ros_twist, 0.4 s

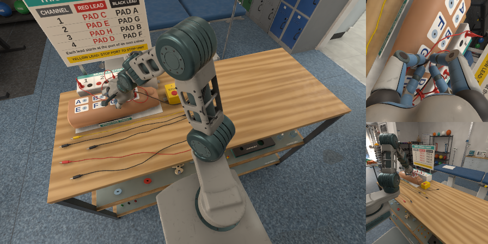R 617 267 939, 51 39 -77, 86 -23 46, 19, tips 0 -18 157, 21 0 157, 0 20 158, -19 0 157. Base. Head -18 56. Camera 7 141 1527, 53 -17 -83, -31 -95 0

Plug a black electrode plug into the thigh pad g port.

twist: {linear: {x: 0.000, y: 0.000, z: -0.001}, angular: {x: 0.00, y: 0.00, z: 0.00}}
gripper: {position: 0.009}
thumb: {thumb_x: 0.000, thumb_y: 0.010, thumb_z: -0.006}
index: {index_x: -0.013, index_y: 0.000, index_z: -0.006}
middle: {middle_x: 0.000, middle_y: -0.013, middle_z: -0.005}
ring: {ring_x: 0.013, ring_y: 0.000, ring_z: -0.006}
cmd_vel: {linear: {x: 0.000, y: 0.000}, angular: {z: 0.000}}
head: {pan: 0.00, tilt: 0.00}
